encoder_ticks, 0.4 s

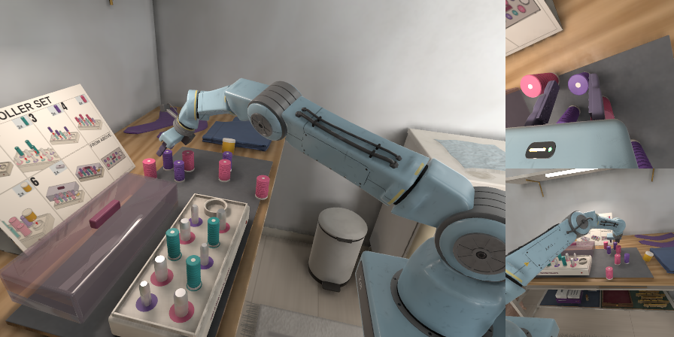R joints 24 73 -26 41 40 49 119, 770 -398 88, 57 -10 -82, -17 -99 0, 49. Torso joints 526. Base. Camera 364 413 523, 13 -86 -50, -98 -19 7
2325,2874,1756,2520,2506,2610,3402,49,526,0,0,2048

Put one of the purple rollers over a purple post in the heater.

2326,2892,1766,2524,2520,2584,3397,49,526,0,0,2048
